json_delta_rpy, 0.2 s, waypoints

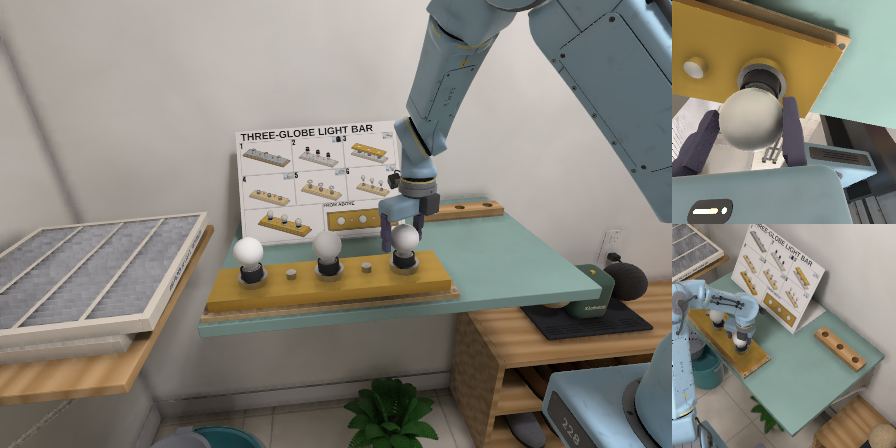R 296 -385 103, 1 1 -100, -89 -46 -1, 66. Camera 477 218 432, -4 -90 -43, -100 7 -6

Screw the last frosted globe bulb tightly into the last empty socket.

{"arm": {"position": {"x": 0.5, "y": -0.6, "z": 0.2}, "rotation": {"roll": 0.3, "pitch": 0.2, "yaw": 0.2}}}
